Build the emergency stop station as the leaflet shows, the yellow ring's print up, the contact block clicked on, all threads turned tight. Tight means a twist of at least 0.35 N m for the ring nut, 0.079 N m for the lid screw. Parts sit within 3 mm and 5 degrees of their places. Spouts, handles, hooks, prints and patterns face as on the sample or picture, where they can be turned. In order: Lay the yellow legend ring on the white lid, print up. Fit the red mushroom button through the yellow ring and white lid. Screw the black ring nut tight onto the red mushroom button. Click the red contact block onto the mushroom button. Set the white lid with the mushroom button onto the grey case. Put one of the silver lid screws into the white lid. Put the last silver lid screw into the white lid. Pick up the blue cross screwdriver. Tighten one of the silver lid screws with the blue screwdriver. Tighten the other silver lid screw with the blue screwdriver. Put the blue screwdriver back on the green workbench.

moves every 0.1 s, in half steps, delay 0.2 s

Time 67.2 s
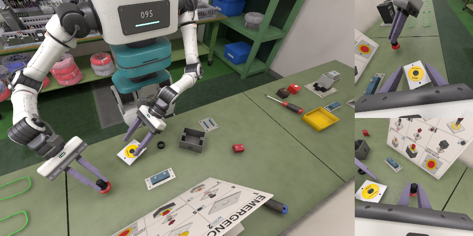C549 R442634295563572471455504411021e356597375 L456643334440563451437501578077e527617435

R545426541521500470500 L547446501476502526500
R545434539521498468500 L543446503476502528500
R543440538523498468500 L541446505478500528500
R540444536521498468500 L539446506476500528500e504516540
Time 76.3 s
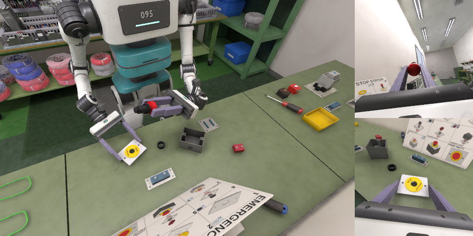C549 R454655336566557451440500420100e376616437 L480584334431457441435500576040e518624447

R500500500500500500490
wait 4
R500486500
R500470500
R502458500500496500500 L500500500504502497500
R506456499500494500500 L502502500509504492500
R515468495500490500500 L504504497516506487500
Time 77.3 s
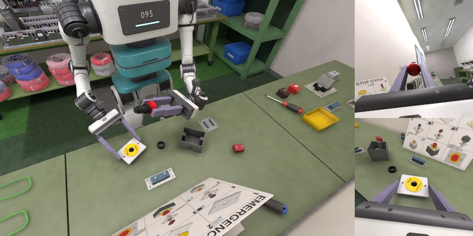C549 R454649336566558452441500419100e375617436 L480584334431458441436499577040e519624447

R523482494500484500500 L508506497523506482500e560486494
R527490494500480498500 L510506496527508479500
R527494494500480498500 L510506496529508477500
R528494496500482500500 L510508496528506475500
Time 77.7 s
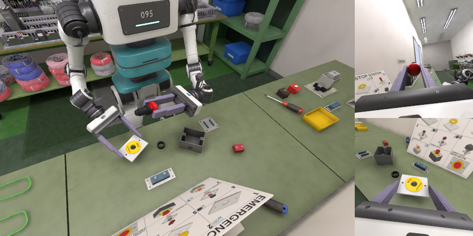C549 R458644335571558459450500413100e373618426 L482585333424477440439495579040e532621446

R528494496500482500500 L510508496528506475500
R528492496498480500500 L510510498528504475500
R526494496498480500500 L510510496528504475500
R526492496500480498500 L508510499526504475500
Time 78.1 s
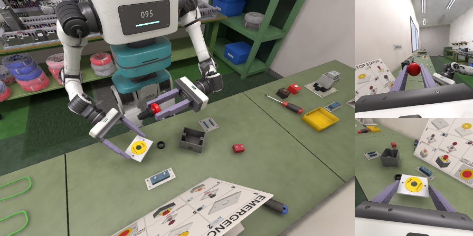C549 R464643334576558470463500407100e371619415 L484587332419505441441489580040e548612441

R524490498500480500500 L510510498526502475500
R524490498500480500500 L512510500528500473500
R524490498500480500500 L512510500528500473500
R526490496500480500500 L512510498526500473500e513448457
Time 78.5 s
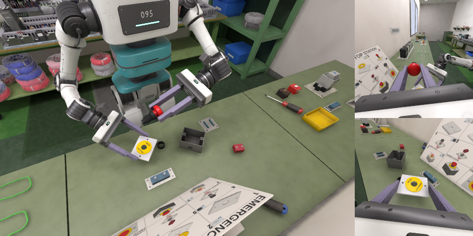C549 R470641334580558482478500402100e371619404 L486589332422532446440484578040e557600433

R526488498500480500500 L510510500526500473500
R524486498500480498500 L510510500526498473500
R524486498500480498500 L512510500526496471500
R524486498500480500500 L512510502526496471500
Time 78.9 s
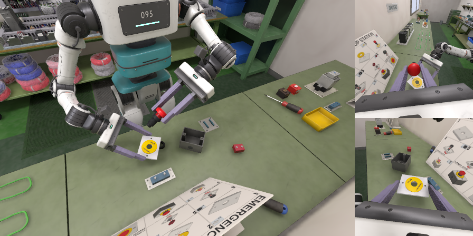C549 R476639333582557495494500400100e373618392 L488592332431557455435481574040e559588424

R526484498500480500500 L514510500524496472500
R526482498500480500500 L514510500524496472500
R526482498500480500500 L514510502524496472500
R526482498500480500500 L514510502524494472500
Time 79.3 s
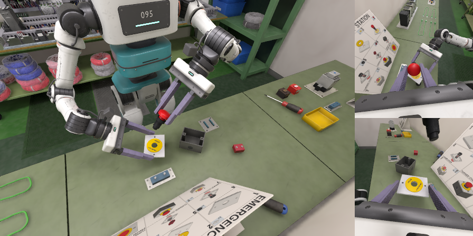C549 R481636333581558508509500400100e378617381 L491594332447578466429482568040e557575415

R528480497500480498500 L514510502524494472500
R528476497500480498500 L514512500522492472500
R530474499500480500500 L516514499522492472500
R532474499500480500500 L516514499522492472500
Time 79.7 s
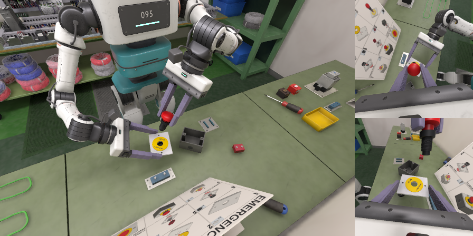C549 R487631332580557520525500403100e385615371 L495596332467592479423486562040e550564407

R532472497500482500500e548486462 L514516500520490472500
R530472497500484500500 L512518500516490475500
R526472498500486500500 L512520500513492478500
R522476498500488498500 L510522500511492482500
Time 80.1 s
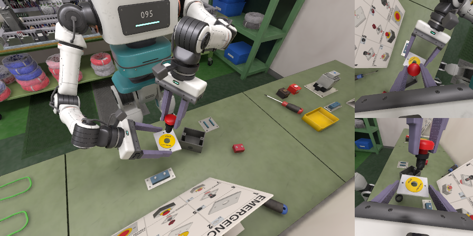C549 R494625332576557532538500408100e395611362 L498600332487599492417494555040e540555401

R518480497498492498500 L508524501510492486500
R510488500500494500500 L504524501507496491500
R506494499500496500500 L502520502505498493500e487492496
R502496500 L502512500
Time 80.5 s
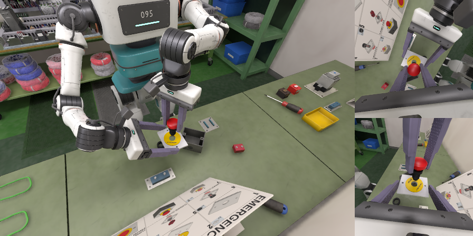C549 R498621331573557537545500411100e400609358 L500605332498600499414499550040e533554399

R500498500500498500500
hold
hold
L500506500
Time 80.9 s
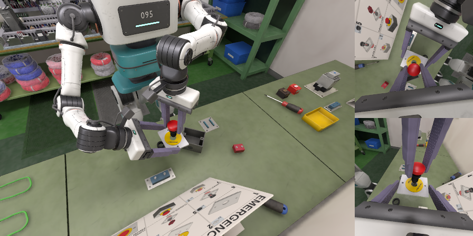C549 R498621331572557538547500412100e401608357 L500607332500600500413500550040e532553398

L498512498
L498516498498500500500
L498514498
L496510503
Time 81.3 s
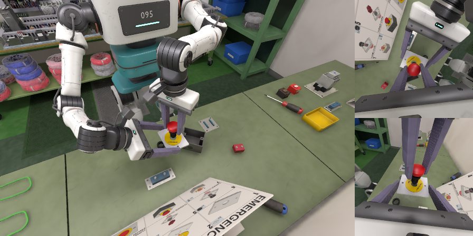C549 R498621331572557538547500411100e401608357 L499609332500600500413500550040e532554398

L495508505500500502500
L496506503
hold
L502500498
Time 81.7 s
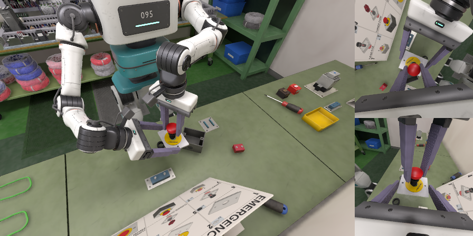C549 R498621331572557538547500411100e401608357 L499611332499600499413499550040e533555399

L505500495
L504504497
L500510500
L500512500
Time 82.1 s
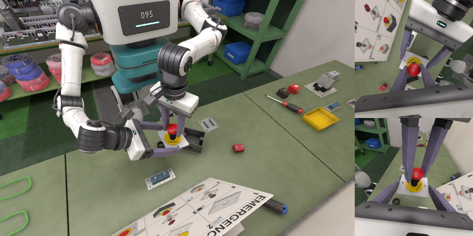C549 R498621331572557538547500411100e401608357 L499611332499600500413499550040e533555399

L502510500
hold
hold
hold
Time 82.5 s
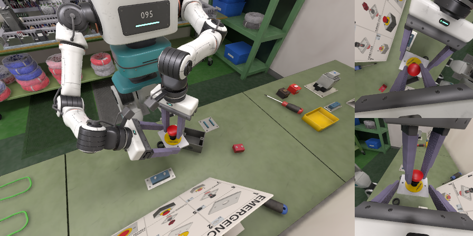C549 R498621331572557538547500411100e401608357 L500613332499600500413499550040e533556399

L500510500
L500520500
L500522500
L500518500
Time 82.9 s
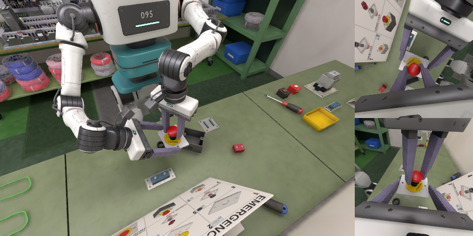C549 R498621331572557538547500411100e401608357 L500616332499600500413499550040e533558399

R500498500496502501500 L502508500496502501500
R502494498492504503500 L504498497492506503500
R508488497489508506500 L508490497487508506500
R511484494485512508500 L513486494483512509500
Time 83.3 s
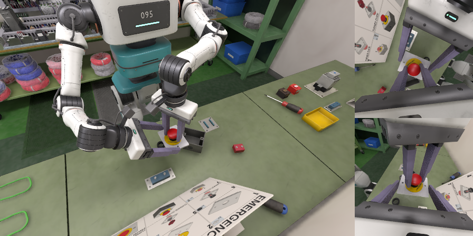C549 R498621331572559535545498411100e401608357 L500618331498600497414500552040e536559400

R517480491480514513500 L519480493480514513500
R518474489476514516500 L523476490476514516500
R522470488472512517500 L524474488473514519500
R522470488470512517500 L524474488471514519500
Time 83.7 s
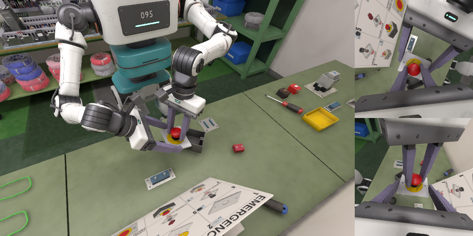C549 R502616329569570518536488408100e402606354 L504613330488598482420501560040e548562406

R524472486471510519500 L524474488471510519500
R524472486471508519500e549470476 L526474486469508519500
R524470484471506519500 L526476486469508521500
R524470486471506519500 L526476488469506521500
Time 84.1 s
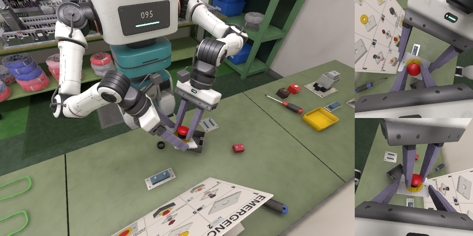C549 R507610326558581496532472410100e410599348 L509608327472588463425504566040e562568416

R524470486471504521500 L526474486469504521500
R526470486469502519500e544440471 L526474486471502521500
R526470486469502519500e535426466 L528474485471502521500
R526470484471500519500e536420470 L528474485469502521500
